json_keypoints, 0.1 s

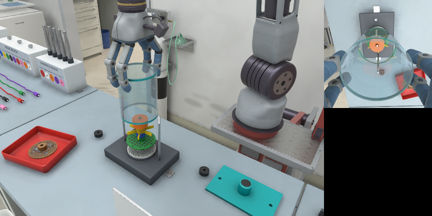R 708 -183 262, 0 0 -100, 100 1 0, 83, tips 19 -52 147, 18 48 147, -18 48 147, -18 -51 147. Base. Camera 1080 207 511, -65 -54 -53, -64 77 0
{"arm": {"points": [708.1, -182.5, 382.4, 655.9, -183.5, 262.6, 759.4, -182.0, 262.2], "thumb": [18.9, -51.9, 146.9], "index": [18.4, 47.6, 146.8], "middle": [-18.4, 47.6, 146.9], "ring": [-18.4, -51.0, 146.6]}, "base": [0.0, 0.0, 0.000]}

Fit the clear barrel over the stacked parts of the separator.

{"arm": {"points": [708.7, -183.2, 379.4, 664.0, -184.1, 259.6, 752.6, -182.9, 259.3], "thumb": [18.7, -42.0, 147.1], "index": [18.4, 27.2, 145.6], "middle": [-18.4, 27.4, 145.6], "ring": [-18.4, -26.9, 145.5]}, "base": [0.0, 0.2, 0.000]}
